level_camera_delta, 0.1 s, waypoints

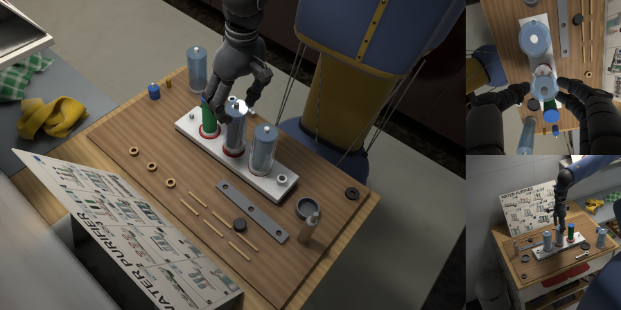R 30 565 533, 0 100 -1, -83 0 -56, 46, tips 0 -35 176, 15 34 178, -15 33 178. Camera 760, 3 82 58, 100 -4 0

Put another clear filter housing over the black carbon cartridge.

R500505499501501499485t500524492i500480495m500481495
